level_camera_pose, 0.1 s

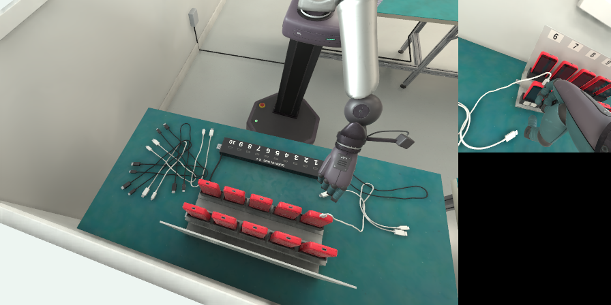R 279 606 181, 16 98 -13, -52 -3 -85, 13, tips 17 27 106, 17 67 108, 7 43 74, -10 40 66, -21 39 59. Base. Camera 754, -5 89 45, 100 6 0
R570652295516598487448497415013t500500500i500500500m500500500r500500500l500500500 B500500500

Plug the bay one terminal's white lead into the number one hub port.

R570656296505600494466496406013m500500499
